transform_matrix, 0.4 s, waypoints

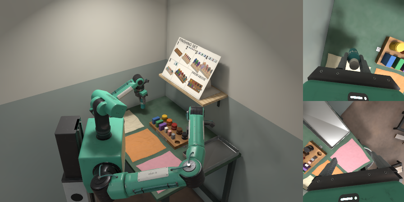R 534 68 267, 0 0 -100, 0 -100 0, 110. L 258 737 129, 13 11 -99, 62 -78 0, 35. Base. Camera 253 -1123 1321, 3 84 -54, 100 -5 -1
right matrix: 1.000 0.000 -0.002 0.534 0.000 -1.000 -0.002 0.068 -0.002 0.002 -1.000 0.267; gripper: 0.110
left matrix: 0.774 0.620 0.128 0.258 0.611 -0.785 0.106 0.737 0.167 -0.004 -0.986 0.129; gripper: 0.035
base: 0.000 0.000 0.000

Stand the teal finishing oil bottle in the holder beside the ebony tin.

right matrix: 1.000 0.000 -0.001 0.534 0.000 -1.000 -0.001 0.068 -0.001 0.001 -1.000 0.267
left matrix: 0.804 0.578 0.138 0.335 0.570 -0.816 0.098 0.611 0.169 -0.001 -0.986 0.138; gripper: 0.033
